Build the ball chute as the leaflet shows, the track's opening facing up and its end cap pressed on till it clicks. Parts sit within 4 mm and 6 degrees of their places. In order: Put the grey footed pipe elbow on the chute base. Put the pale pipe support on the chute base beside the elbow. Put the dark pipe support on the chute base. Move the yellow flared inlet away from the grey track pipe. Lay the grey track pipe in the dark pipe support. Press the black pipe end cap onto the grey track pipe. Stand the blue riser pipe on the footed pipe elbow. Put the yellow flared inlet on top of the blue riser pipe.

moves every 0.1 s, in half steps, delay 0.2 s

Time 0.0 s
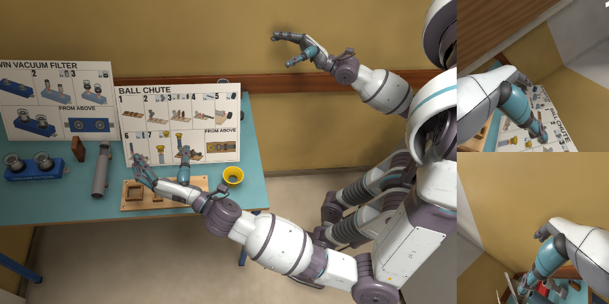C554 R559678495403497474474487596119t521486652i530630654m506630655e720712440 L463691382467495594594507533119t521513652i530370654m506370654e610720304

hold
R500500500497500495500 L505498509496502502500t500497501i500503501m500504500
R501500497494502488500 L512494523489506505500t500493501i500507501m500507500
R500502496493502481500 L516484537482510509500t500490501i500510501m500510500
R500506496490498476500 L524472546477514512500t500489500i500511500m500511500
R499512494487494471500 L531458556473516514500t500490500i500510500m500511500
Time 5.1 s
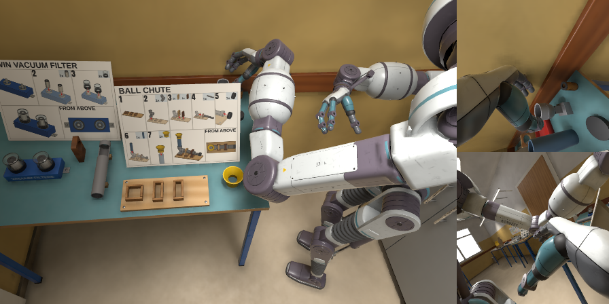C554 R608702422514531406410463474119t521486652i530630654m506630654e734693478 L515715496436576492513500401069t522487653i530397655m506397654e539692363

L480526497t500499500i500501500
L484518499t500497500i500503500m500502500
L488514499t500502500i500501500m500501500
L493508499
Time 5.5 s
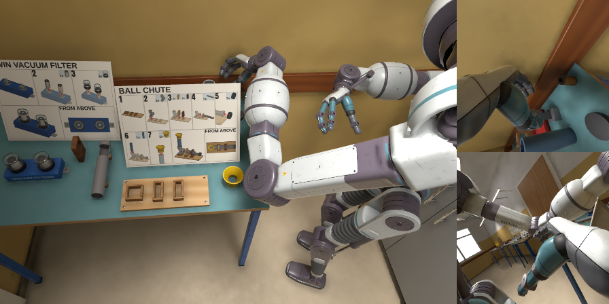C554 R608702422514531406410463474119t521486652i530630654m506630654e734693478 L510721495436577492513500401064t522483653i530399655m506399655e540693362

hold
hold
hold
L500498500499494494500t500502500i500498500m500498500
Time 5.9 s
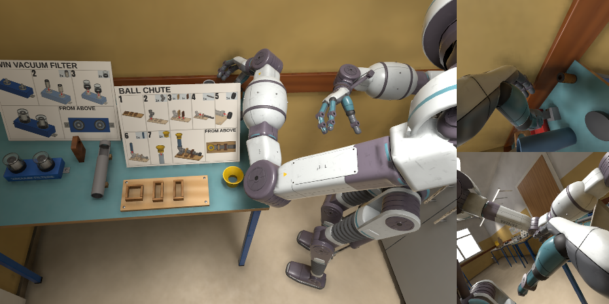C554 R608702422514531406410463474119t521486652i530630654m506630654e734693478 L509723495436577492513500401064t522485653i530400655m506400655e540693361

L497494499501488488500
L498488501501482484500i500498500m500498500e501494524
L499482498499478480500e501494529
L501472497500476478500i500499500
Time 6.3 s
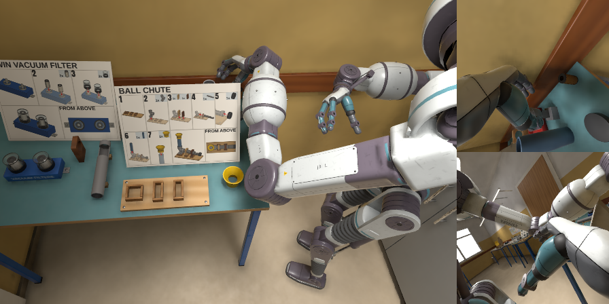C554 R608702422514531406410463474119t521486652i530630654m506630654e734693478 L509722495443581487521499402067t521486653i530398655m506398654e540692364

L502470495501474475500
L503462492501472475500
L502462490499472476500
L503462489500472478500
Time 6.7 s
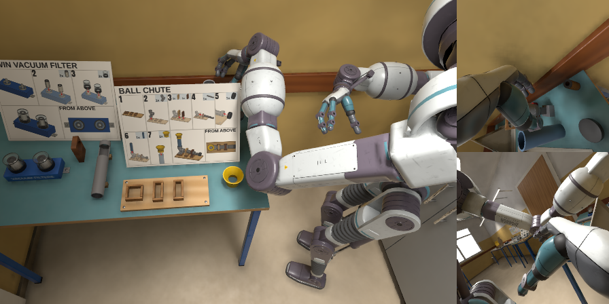C554 R608702422514531406411463474119t521486652i530630654m506630654e734693478 L510715493462590478539494408068t521486653i530397655m506398654e542692371

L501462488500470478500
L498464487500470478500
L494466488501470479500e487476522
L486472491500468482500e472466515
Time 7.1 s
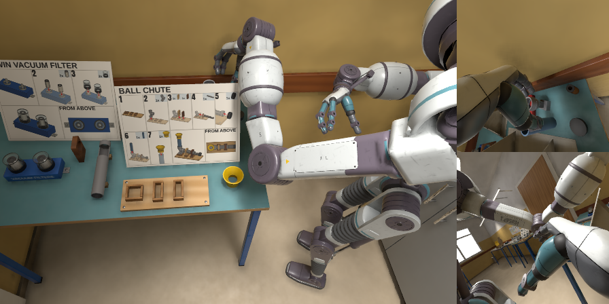C554 R608702422514531406410463474119t521486652i530630654m506630654e734693478 L511708490484595472556486418068t521486653i530397655m506398654e543690378

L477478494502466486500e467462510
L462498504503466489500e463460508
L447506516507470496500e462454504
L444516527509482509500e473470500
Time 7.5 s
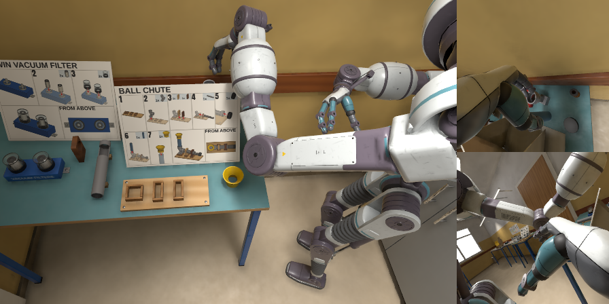C554 R608702422514531406410463474119t521486652i530630654m506630654e734693478 L507704489502596472572480434068t521486653i530397655m506398654e537682380

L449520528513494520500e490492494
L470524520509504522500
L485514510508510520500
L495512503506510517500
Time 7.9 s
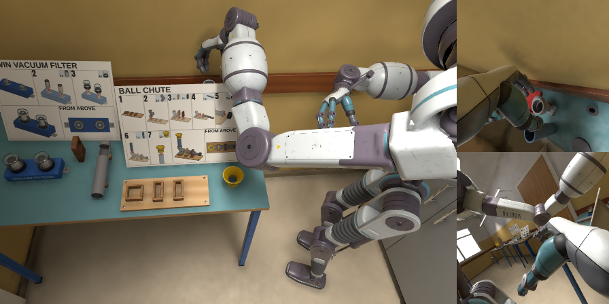C554 R608702422514531406410463475119t521486652i530630654m506630654e734693478 L496708495494597478579491439068t521486653i530397655m506398654e533679380

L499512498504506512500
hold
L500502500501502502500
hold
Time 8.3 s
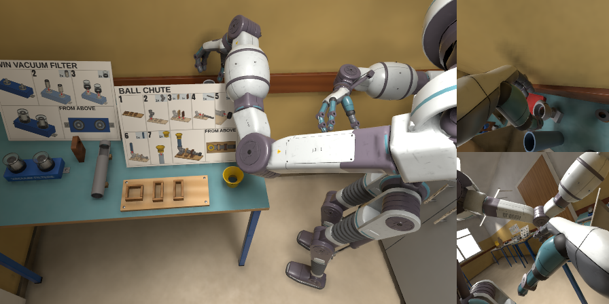C554 R608702422514531406410463474119t521486652i530630654m506630654e734693478 L495710495485597482576500435068t521486653i530397655m506398654e533681376

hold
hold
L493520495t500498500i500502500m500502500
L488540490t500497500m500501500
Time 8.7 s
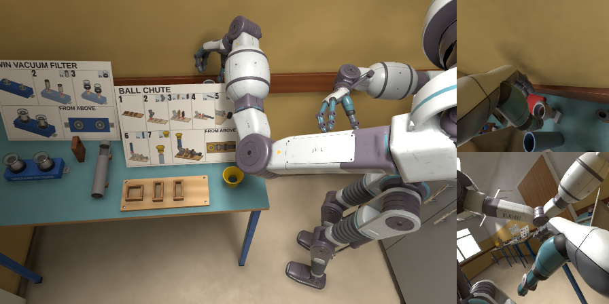C554 R608702422514531406410463474119t521486652i530630654m506630654e734693478 L495710495484597482576500434068t521486653i530397655m506398654e533681376

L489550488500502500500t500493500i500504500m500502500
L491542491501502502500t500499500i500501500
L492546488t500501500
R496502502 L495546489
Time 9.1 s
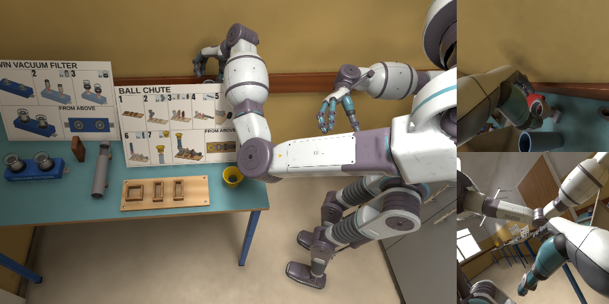C554 R608701422514531406411463474119t521486652i530630654m506630654e734693477 L493717494483597483575501434062t522482653i530400655m506399655e535683373

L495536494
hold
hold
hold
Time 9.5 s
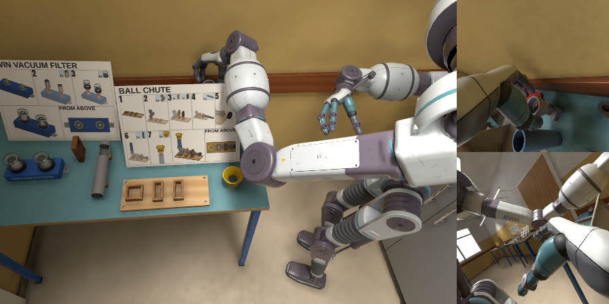C554 R609702421514531406410464474119t521486652i530630654m506630654e734693477 L493721493483597483575501434064t521484653i530400655m506400655e536685372

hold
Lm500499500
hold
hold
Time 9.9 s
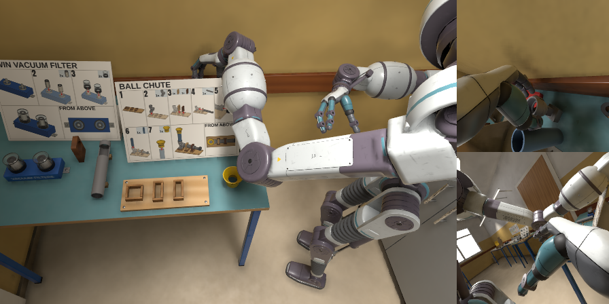C554 R607702423514531406411463474119t521486652i530630654m506630654e734693478 L492722493484597482575500434064t522484653i530400655m506400654e535685372

hold
hold
hold
Lt500499500i500501500m500501500
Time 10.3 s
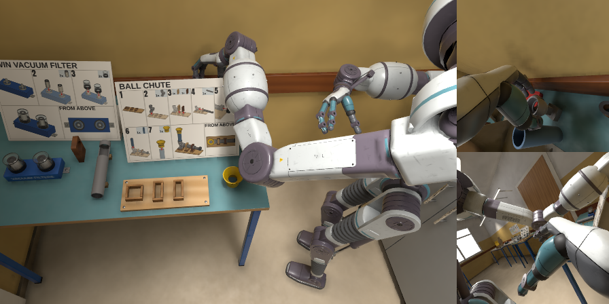C554 R608702423514531406411463475119t521486652i530630654m506630654e734693478 L492722493484597482575500434065t522484653i530400655m506399654e535685372

Lt500496500i500504500m500504500
Lt500495500i500505500m500505500
Lt500495500i500505500m500505500
Lt500496500i500505500m500505500
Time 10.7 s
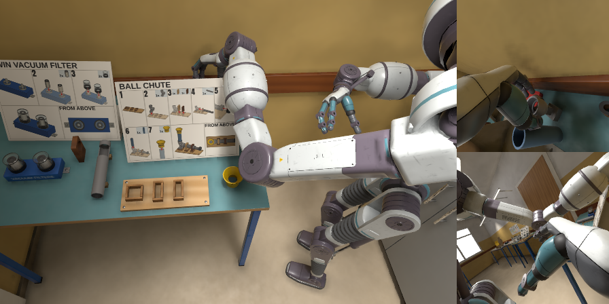C554 R608702422514531406411463474119t521486652i530630654m506630654e734693478 L492722493484597482575500434059t522482653i530403655m506402654e535685372

Lt500496500i500505500m500505500
Lt500496500i500505500m500505500
Lt500496500i500505500m500505500
Lt500496500i500505500m500505500
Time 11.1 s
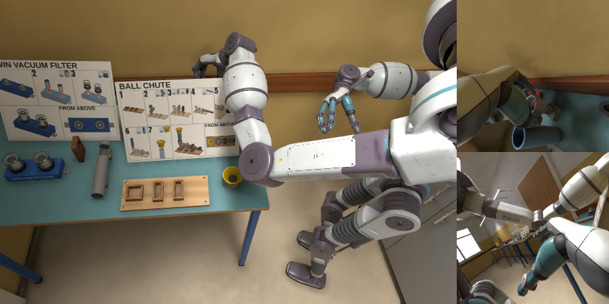C554 R608702422514531406411463474119t521486652i530630654m506630654e734693478 L492722493484597482575500434048t522477653i530409655m506408654e535685372

Lt500496500i500505500m500505500
Lt500501500i501500500m500505500
Lt500495499i500503499m500501499
Lt500489498i500506499m500501499
Lt501482497i499510498m500502499
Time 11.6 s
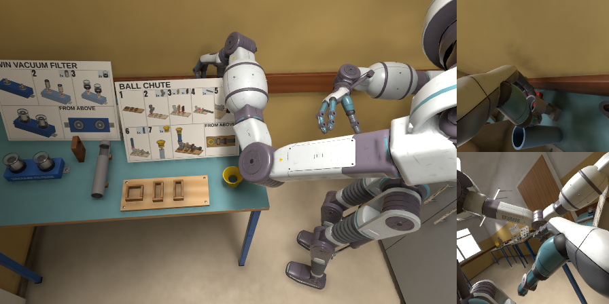C554 R608702422514531406411463474119t521486652i530630654m506630654e734693478 L492722493484597482575500434044t522477654i530412655m506413655e536685372

Lm500504499
Lt501484497i500511498m500506499
hold
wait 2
L500476500e489488501
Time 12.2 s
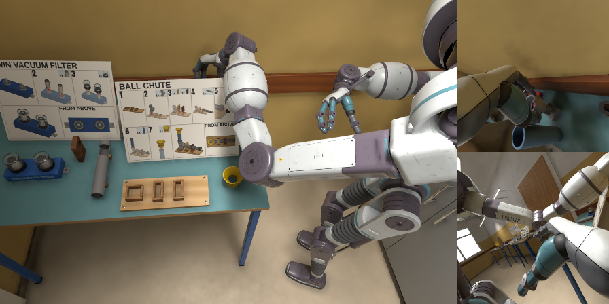C554 R608702422514531406411463474119t521486652i530630654m506630654e734693478 L492722493484597482575500434041t521474653i530413655m506413655e536685372

L502450499e483480502
L500424500501502502500e479474504
L504416498501506502500e479474502
L505400497503506501500e475470504
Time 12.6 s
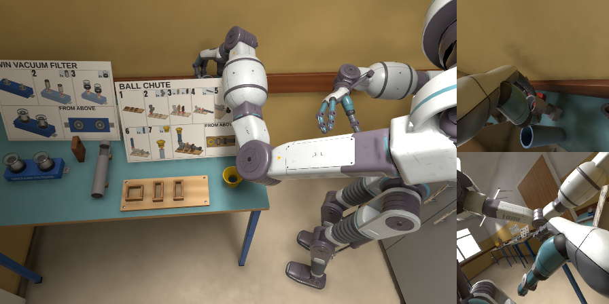C554 R608702423514531406411463474119t521486652i530630654m506630654e734693478 L492713493483597483575501433041t521474653i530414655m506413655e533682372

L508392498503506501500e474466507
L512392496501510502500e474464507
L512392494501512502500e473462505
L512392492501512502500e472460503
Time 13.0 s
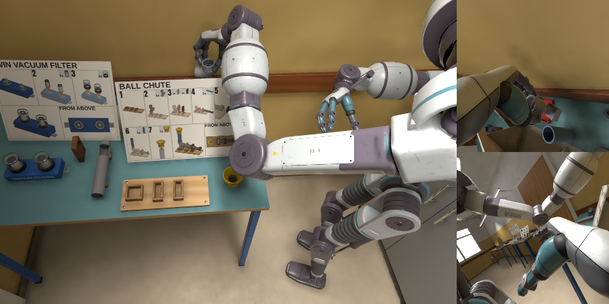C554 R608702422514531406410463475119t521486652i530630654m506630654e734693478 L494691492480597486570504429041t521474653i530414655m506413655e527675372

L514392488502514499500e474458502
L514392484500516500500e461440491
L514392479501516502500e440408470
L515396472501518502500e440404461
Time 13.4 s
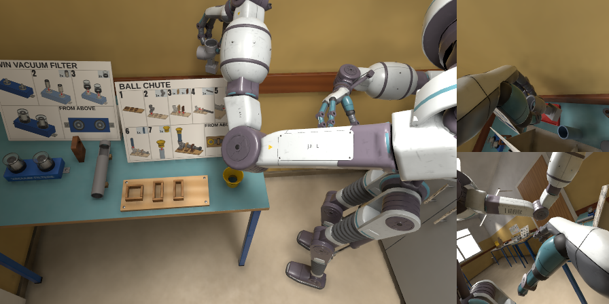C554 R608702423514531406411463475119t521486652i530630654m506630654e734693478 L496667490478597489562506422041t521474653i530414655m506413655e520665372

L516398465502520499500e458428466
L517402455502522499500e471452465
L518410443501524502500
L516424426501528502500
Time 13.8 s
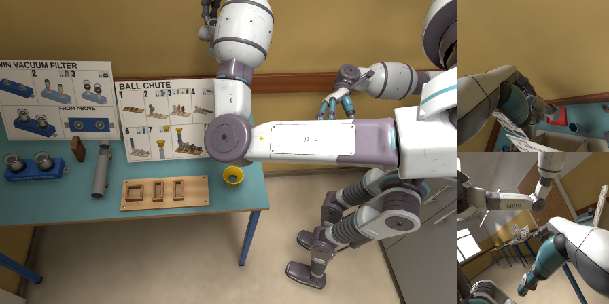C554 R608702422514531406410463475119t521486652i530630654m506630654e734693477 L500645483475597494550508414041t521474653i530414655m506413655e510649364

L515444411500530500500
L509476399498532501500
L504506394498532501500
L502536398497528499500
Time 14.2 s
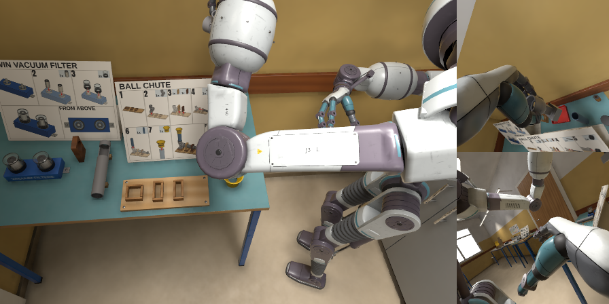C554 R608702423514531406410463475119t521486652i530630654m506630654e734693477 L503633465471596501529509405041t521474653i530414655m506413655e507647348

L499556406496526497500
L496572417495524498500
L496580426495520498500
L495588433496518497500
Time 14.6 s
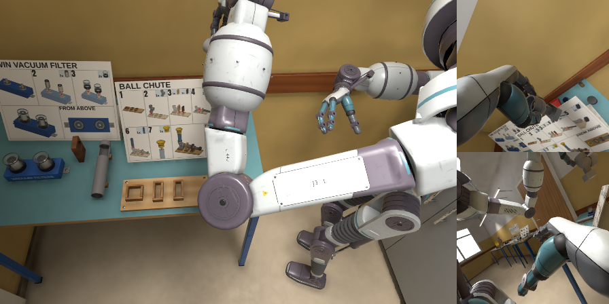C554 R608702422514531406410463475119t521486652i530630654m506630654e734693477 L502644445471596505509508401041t521474653i530414655m506413655e511655323

L494592440496518497500
L493590447496516497500
L495586455496512497500
L496576466494510496500
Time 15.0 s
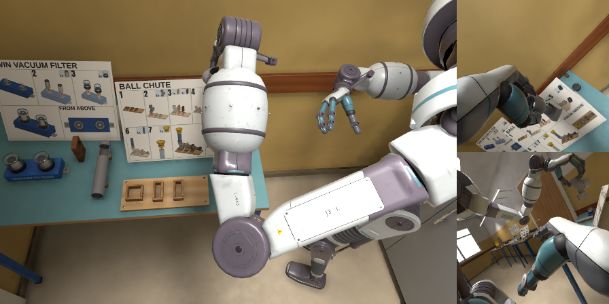C554 R608702422514531406410463475119t521486652i530630654m506630654e734693477 L501663432473596506496505400041t521474653i530414655m506413655e519662303

L498562474494508496500
L499542480495506496500
L501528484495504496500
L499512489496502497500t502484497m500506498
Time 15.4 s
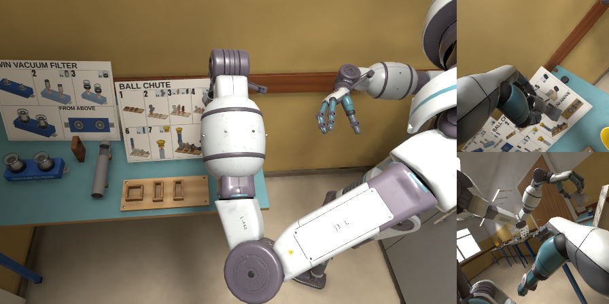C554 R608702422514531406410463475119t521486652i530630654m506630654e734693478 L501676425476597504490502401041t521474653i530414655m506413655e525665295

hold
L500500500
hold
hold
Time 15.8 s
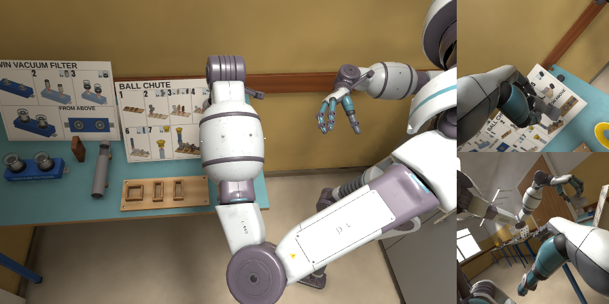C554 R608702422514531406410463474119t521486652i530630654m506630654e734693478 L501678424477597503489501401041t522474653i530414655m506413654e525665294

B498502498
B495505495
B492509491
B489514487
B485518484
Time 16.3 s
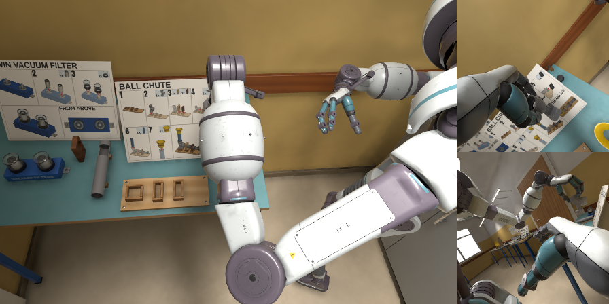C554 R609702421513531406410463475119t521486652i530630654m506630654e736693474 L502678424477597503488500401041t522474653i530414655m506413654e524665293

B482521480
B480524477
B477527474
B475529472
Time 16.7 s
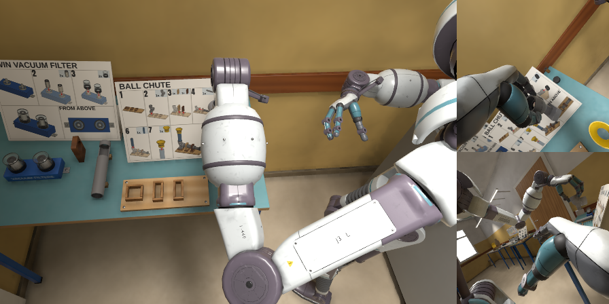C554 R612702414509531405409463479119t521486652i530630654m506630654e742693462 L506678421477597504484500401041t522474653i530414655m506413654e523665290

B473532469
B471535467
B470537466
B469538465
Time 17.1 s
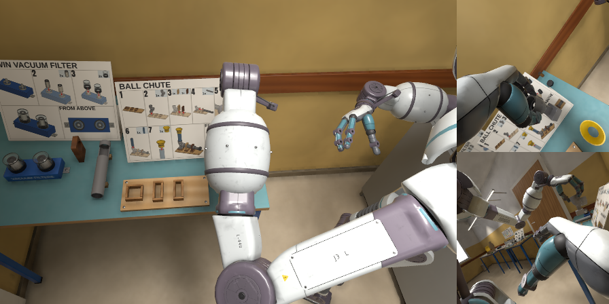C554 R620702399500531405408463488119t521486652i530630654m506630654e755693430 L515678416478597506474500403041t522474653i530414655m506413654e518665283

B468539463
B467540462
B467540462
B467539462
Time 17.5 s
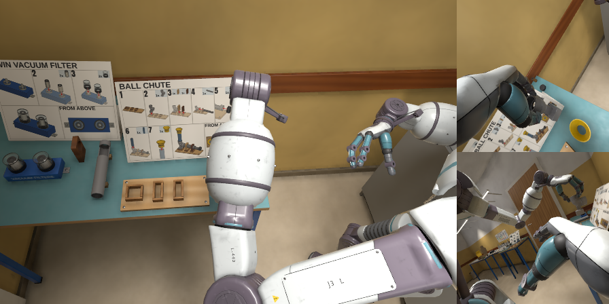C554 R627702380489531406407463498119t521486652i530630654m506630654e764693396 L524678409478597509464500407041t522474653i530414655m506413654e513665276

B467539463
B468538464
B470537465
B471535467
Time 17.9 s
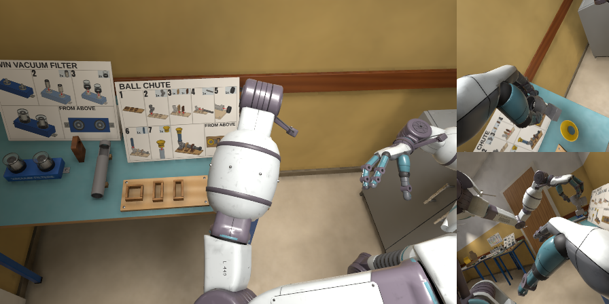C554 R631702360479531407407463509119t521486652i530630654m506630654e770693361 L533678400479597511454500411041t522474653i530414655m506413654e506665270

B472533469
B474530471
B477528474
B480525477
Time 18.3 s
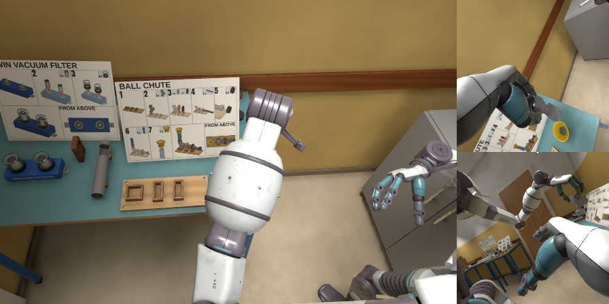C554 R633702342470531410409463518119t521486652i530630654m506630654e771693330 L539678392481597513445501416041t522474653i530414655m506413654e501665265

B482521480
B485517483
B488514486
B491510490
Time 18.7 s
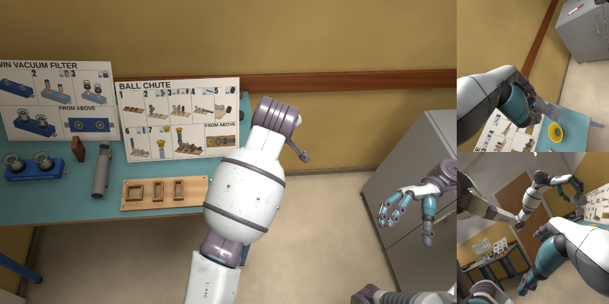C554 R634702330464531412410463524119t521486652i530630654m506630654e770693310 L543678386482597515440501420041t522474653i530414655m506413654e496665262

B494506494
hold
B500501499
hold
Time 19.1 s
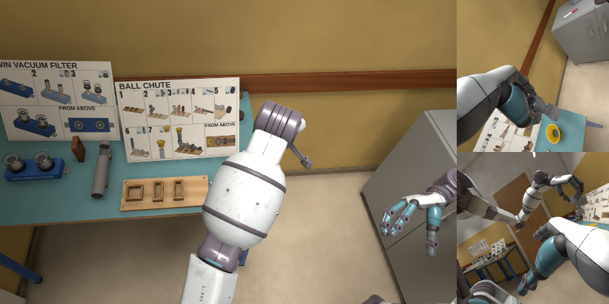C554 R634702325461531413411463526119t521486652i530630654m506630654e770693304 L545678383482597515437501422041t522474653i530414655m506413654e495665261

hold
B500501500
B500502499
B501503499
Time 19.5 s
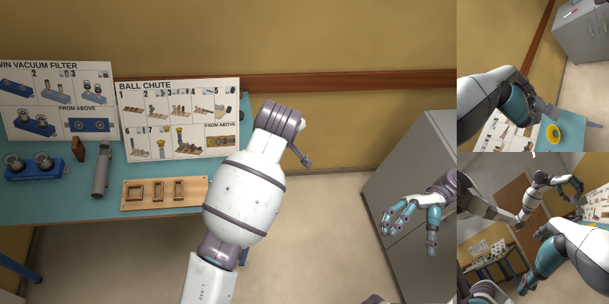C554 R634702325461531413411463527119t521486652i530630654m506630654e770693304 L544678384482597515437500422041t522474653i530414655m506413654e495665261

B501503498
B501504498
B502505498
B502505498
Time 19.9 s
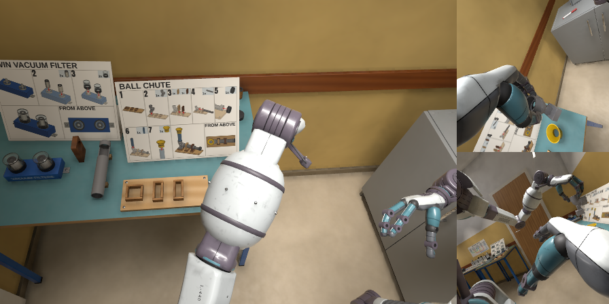C554 R633702325461531413411463527119t521486652i530630654m506630654e769693303 L544678384482597515437501422041t522474653i530414655m506413654e493665262

B502506497
B502507496
B503507496
B503508496
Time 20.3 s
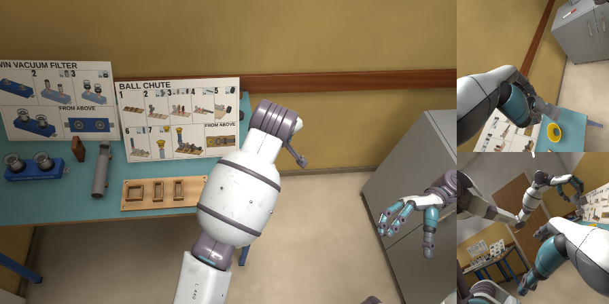C554 R631702324460531414411463528119t521486652i530630654m506630654e766693301 L542678384482597515436501423041t522474653i530414655m506413654e490665262

B503509495
B504509495
B504509495
B504509495
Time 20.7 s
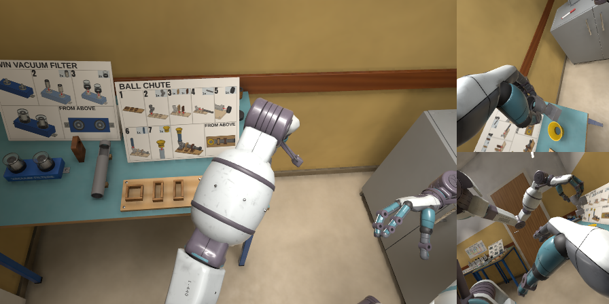C554 R628702324459531414412463529119t521486652i530630654m506630654e763693299 L540678385483597515435501424041t522474653i530414655m506413654e486665264

B503510495
B504510495
B504510495
B504510495
